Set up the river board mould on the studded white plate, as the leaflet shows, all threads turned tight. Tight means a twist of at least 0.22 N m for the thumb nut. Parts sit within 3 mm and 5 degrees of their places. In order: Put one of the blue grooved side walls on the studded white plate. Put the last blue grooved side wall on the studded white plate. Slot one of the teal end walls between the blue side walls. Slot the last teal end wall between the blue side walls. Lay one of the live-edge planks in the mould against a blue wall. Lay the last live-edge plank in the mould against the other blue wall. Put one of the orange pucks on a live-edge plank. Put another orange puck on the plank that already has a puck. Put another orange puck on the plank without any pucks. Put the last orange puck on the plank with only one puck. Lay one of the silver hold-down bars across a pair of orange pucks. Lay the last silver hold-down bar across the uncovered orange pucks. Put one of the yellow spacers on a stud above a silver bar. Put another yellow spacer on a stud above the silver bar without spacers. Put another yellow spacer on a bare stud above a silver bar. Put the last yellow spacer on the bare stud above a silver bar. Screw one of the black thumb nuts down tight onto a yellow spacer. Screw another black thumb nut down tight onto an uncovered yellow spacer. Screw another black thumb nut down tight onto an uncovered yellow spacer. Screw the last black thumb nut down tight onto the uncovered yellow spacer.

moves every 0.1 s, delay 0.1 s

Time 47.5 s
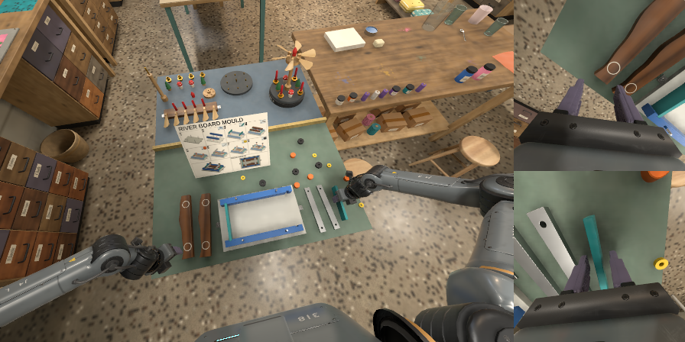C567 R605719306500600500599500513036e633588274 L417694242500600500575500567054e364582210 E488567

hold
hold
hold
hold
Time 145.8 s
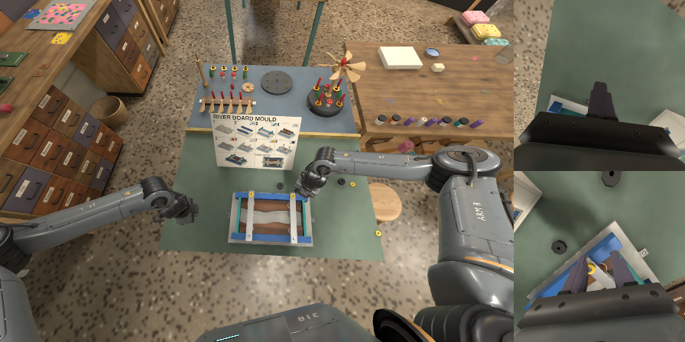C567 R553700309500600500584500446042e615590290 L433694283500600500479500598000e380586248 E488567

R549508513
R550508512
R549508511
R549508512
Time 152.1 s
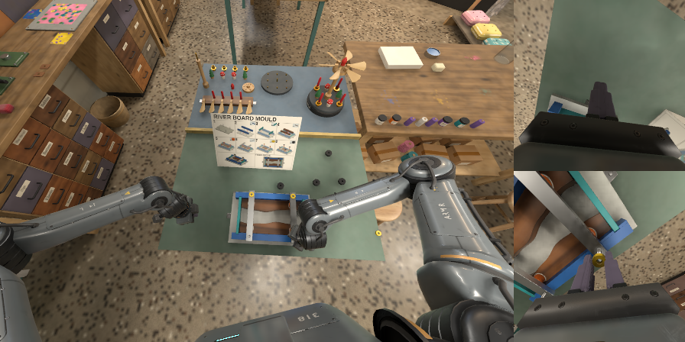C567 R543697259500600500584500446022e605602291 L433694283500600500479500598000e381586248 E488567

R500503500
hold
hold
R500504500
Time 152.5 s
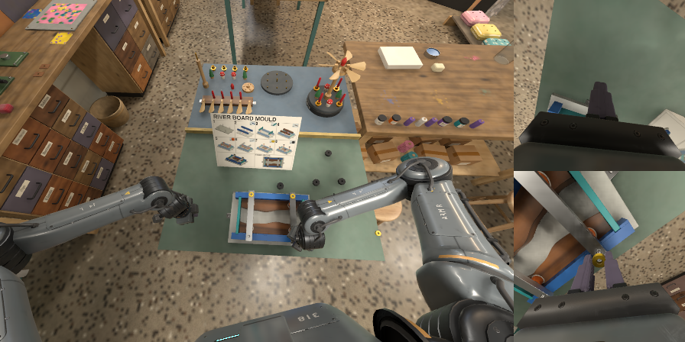C567 R542699259500600500584500446022e605604291 L433694283500600500479500598000e380586248 E488567

R499509500
R499511500
R500511500
R500510500
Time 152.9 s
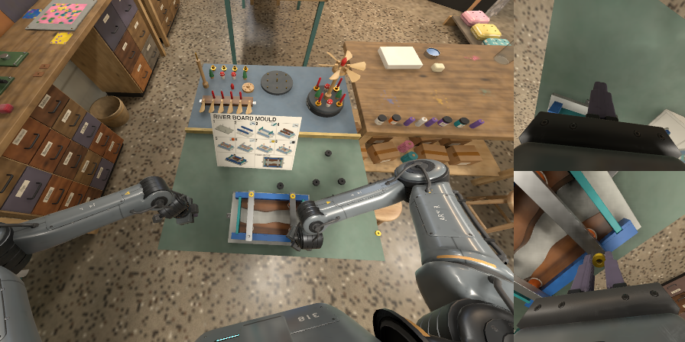C567 R542703259500600500584500446022e605605290 L433694283500600500479500598000e380586248 E488567

R500509499
R500505500
hold
hold
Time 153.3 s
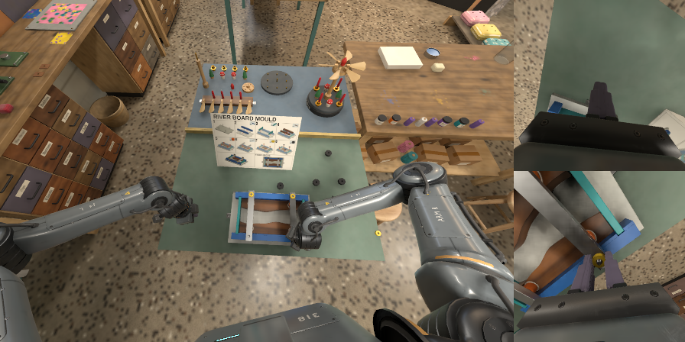C567 R542706259500600500584500446022e605607289 L433694283500600500479500598000e380586248 E488567

R500500500500500500520
hold
hold
hold
hold
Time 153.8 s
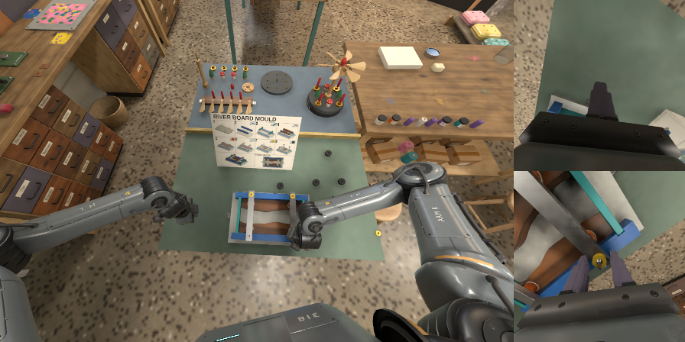C567 R542706259500600500584500446042e605607289 L433694283500600500479500598000e380586248 E488567

hold
R501496500
R501490500
R510486501
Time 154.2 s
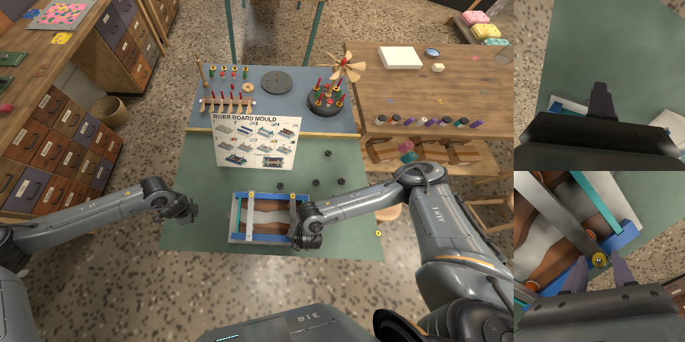C567 R542705259500600500584500446042e605607289 L433694283500600500479500598000e380586248 E488567

R527486502
R542491503e547476479
R550500503e554474467
R552505503e554474457
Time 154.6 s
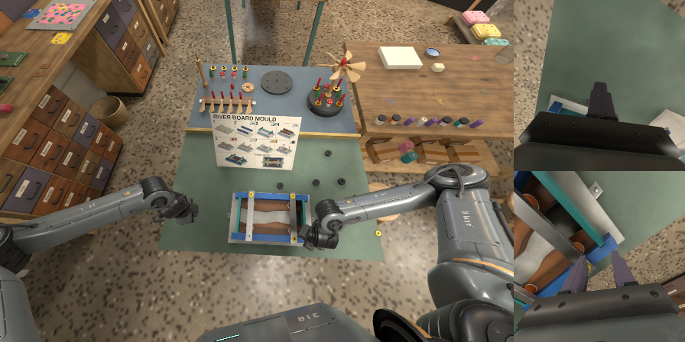C567 R556699260500600500584500446042e617599284 L433694283500600500479500598000e380586248 E488567

R553507503
R553507503
R553507504
R553507504
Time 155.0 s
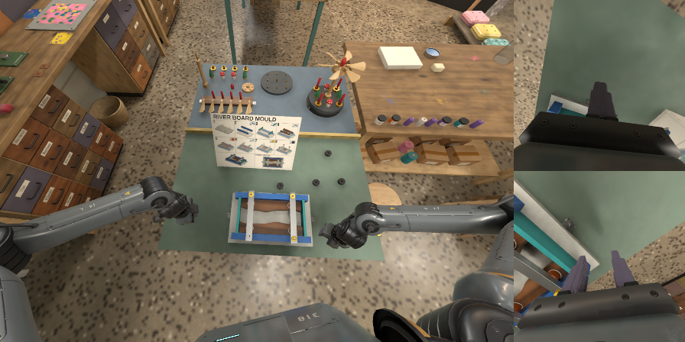C567 R576702261500600500584500446042e639588264 L433694283500600500479500598000e380586248 E488567

R553507504
R552507503
R552507504
R553507504
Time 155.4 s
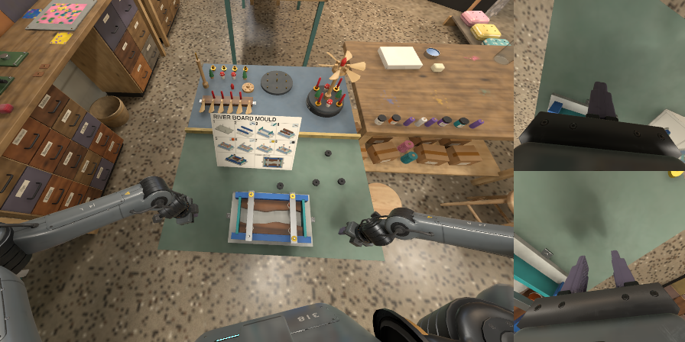C567 R603706263500600500584500446042e648579247 L433694283500600500479500598000e380586248 E488567

R553506503
R553506503
R553507504
R551507504e501497491
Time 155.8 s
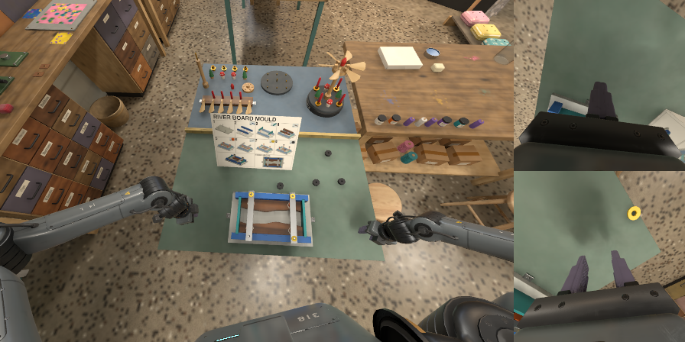C567 R626709264500600500584500446042e651573238 L433694283500600500479500598000e380586248 E488567

R549506503e501500494 Le502497503
R539506503
R525506503
R512505501
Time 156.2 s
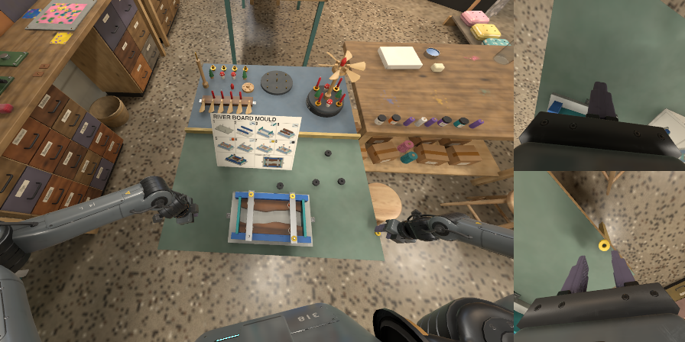C567 R646712266500600500584500446042e651573236 L433694283500600500479500598000e381585249 E488567

R505502500
hold
hold
hold
R500505499
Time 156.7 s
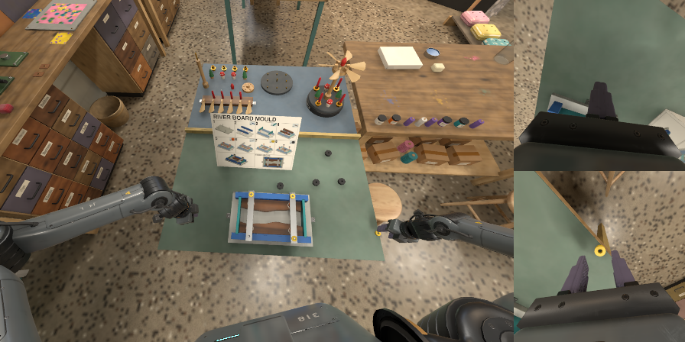C567 R648713266500600500584500446042e651573237 L433694283500600500479500598000e381585249 E488567

R500512498
R499519499
R499523499
R500520499
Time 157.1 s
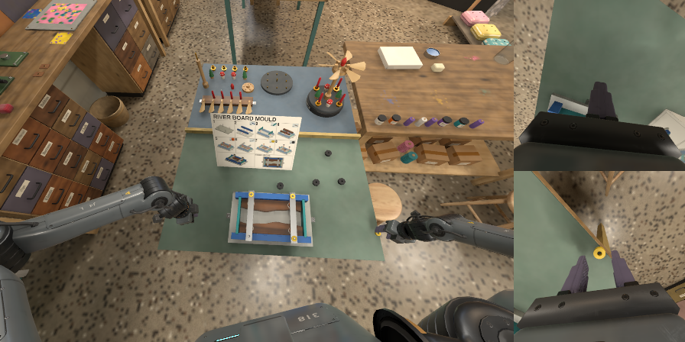C567 R648717266500600500584500446042e650576241 L433694283500600500479500598000e381585249 E488567

R500514499
R500507500
hold
hold
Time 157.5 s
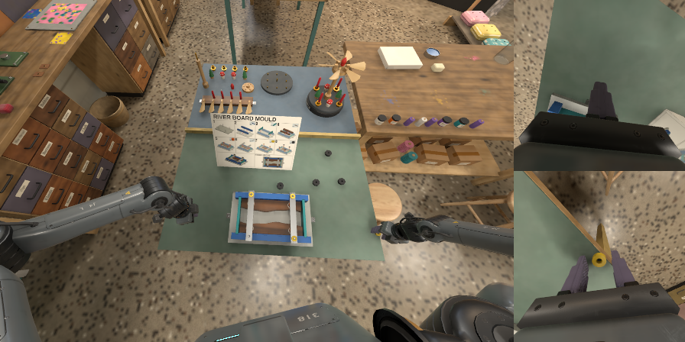C567 R647724265500600500584500446042e648581247 L433694283500600500479500598000e381585249 E488567

R501500500500500500460
R500500500500500500460
R500500500500500500460
hold
R500500500500500500471
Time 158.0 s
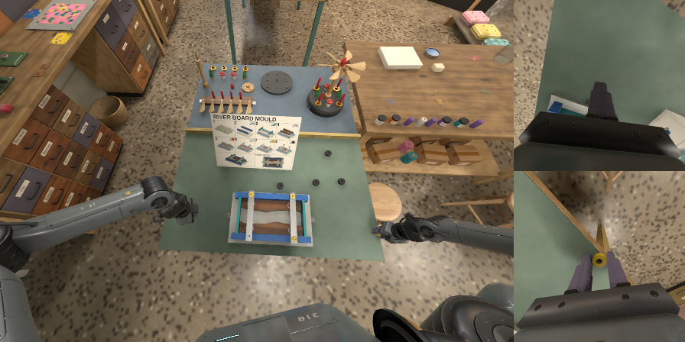C567 R648724265500600500584500446023e648581247 L433694283500600500479500598000e381585249 E488567

hold
hold
hold
R500493500
R497484500
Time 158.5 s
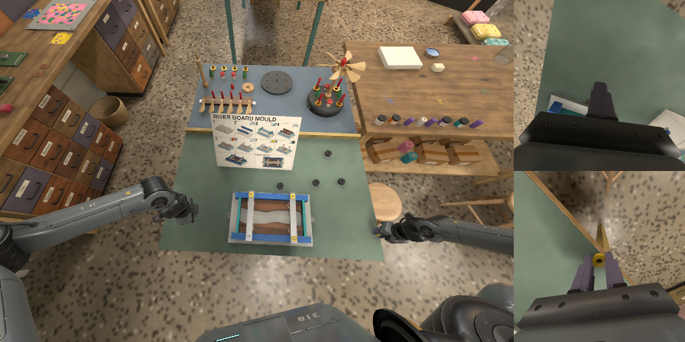C567 R647724265500600500584500446023e648581247 L433694283500600500479500598000e381585249 E488567

R486476499
R471473499
R458480499
R449488499
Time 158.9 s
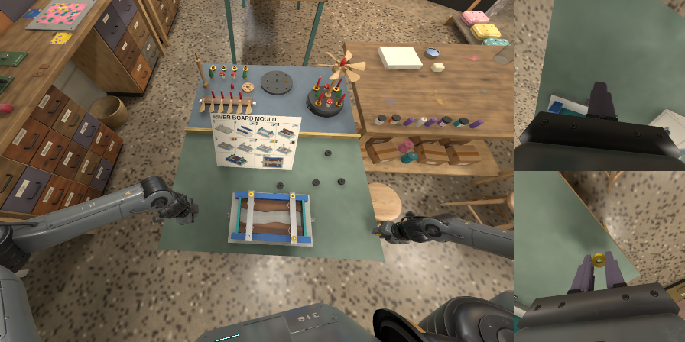C567 R641715265500600500584500446023e651575239 L433694283500600500479500598000e381585249 E488567

R446492499
R446492499
R446492499
R446492498
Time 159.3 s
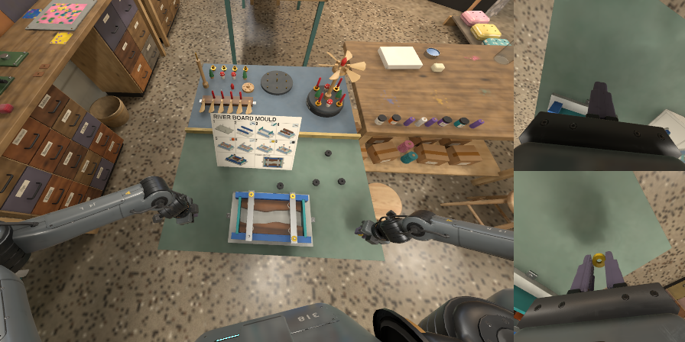C567 R618710265500600500584500446023e650575241 L433694283500600500479500598000e381585249 E488567

R446492499
R446492499
R446492499
R447492498
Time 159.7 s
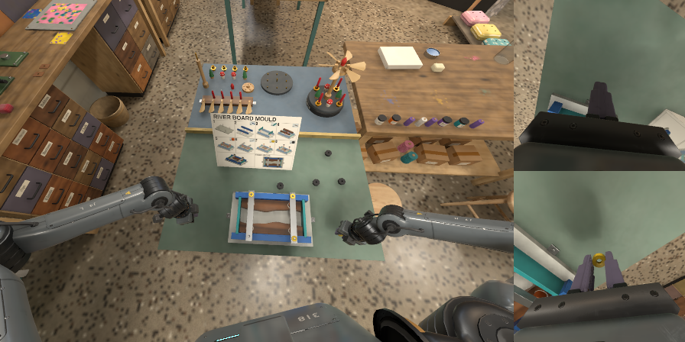C567 R591706264500600500584500446023e646582251 L433694283500600500479500598000e381585249 E488567

R447492499
R446492499
R446492499
R446492499
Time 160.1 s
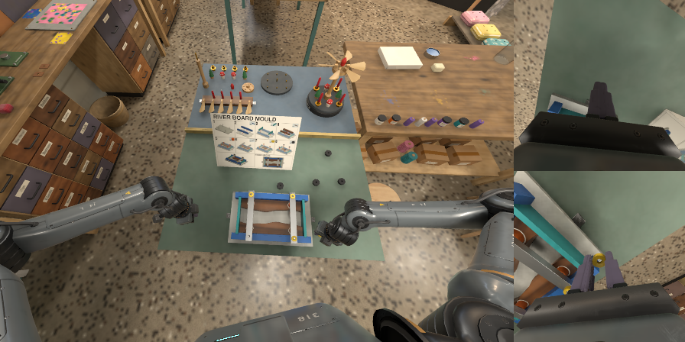C567 R570702263500600500584500446023e636593268 L433694283500600500479500598000e381585249 E488567

R447492498
R446491498e440521540
R446492499e435515537
R446492499e429504536
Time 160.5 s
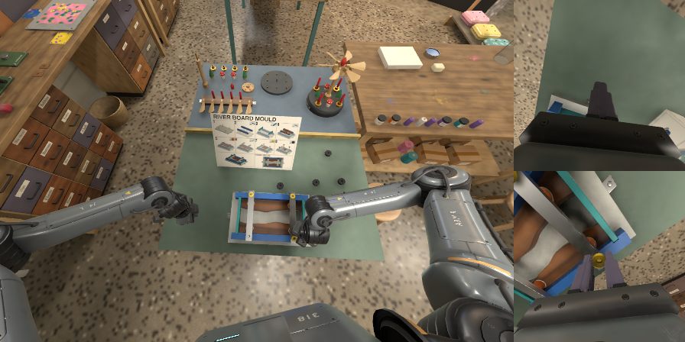C567 R543698262500600500585500447023e613604286 L433694283500600500479500598000e381585249 E488567

R446491498e424490535
R446491498e422480530
R447492499e425476521
R447492498e434483510
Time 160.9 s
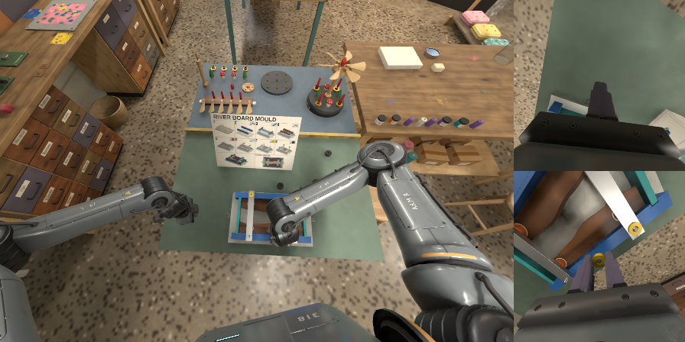C567 R519695262500600500584500446023e580601300 L433694283500600500479500598000e381585249 E488567

R447492498e438483503
R450493498e447487498
R461502499e464499494
R474513499e478509492
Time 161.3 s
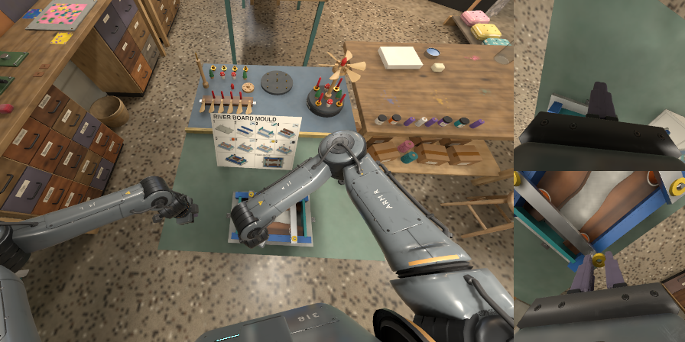C567 R497692261500600500584500446023e552594302 L433694283500600500479500598000e381585249 E488567

R488518499
R497516500
R501510500
hold
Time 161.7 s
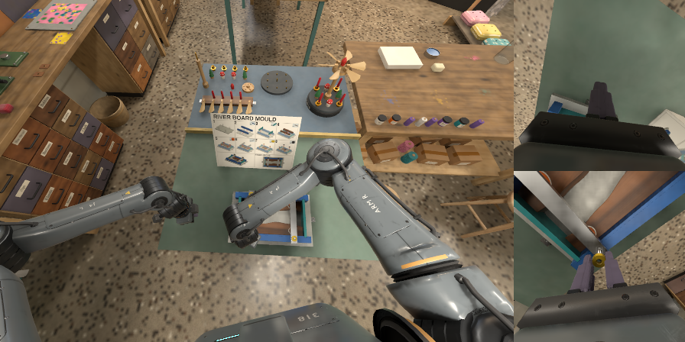C567 R492698261500600500584500446023e546598300 L433694283500600500479500598000e381585249 E488567

hold
hold
R500504500
R500509500
R500511500
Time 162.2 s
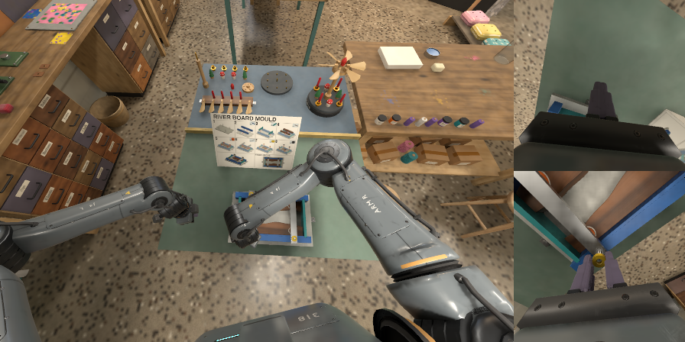C567 R492700261500600500584500446023e546599299 L433694283500600500479500598000e381585249 E488567

R500511500
R499510500
R499508500
R500505500
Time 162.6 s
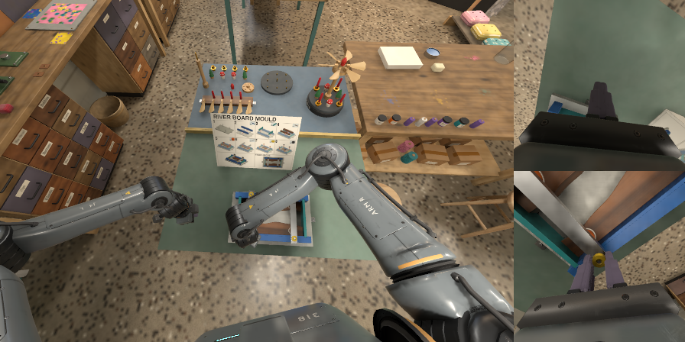C567 R492704261500600500584500446023e546602298 L433694283500600500479500598000e381585249 E488567

hold
hold
R500500500500500500515
hold
hold
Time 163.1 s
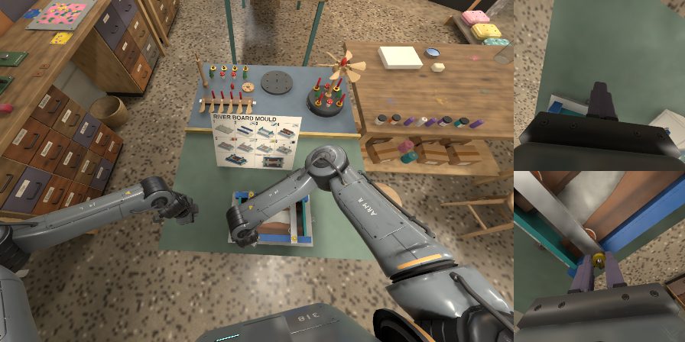C567 R492706261500600500584500446023e546602298 L433694283500600500479500598000e381585249 E488567

hold
R500499500
R502493501
R504488504500499500512
